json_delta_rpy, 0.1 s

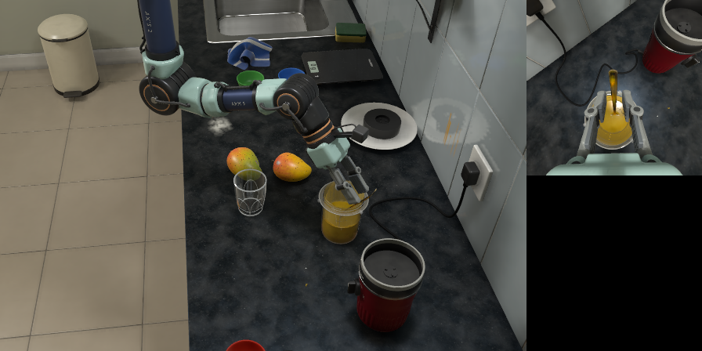R 365 -255 144, 50 -41 -76, -64 -77 0, 26. Camera 70 -1102 1004, 9 73 -68, 99 -12 0

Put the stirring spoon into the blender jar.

{"arm": {"position": {"x": -1.8, "y": 1.7, "z": 3.0}}}
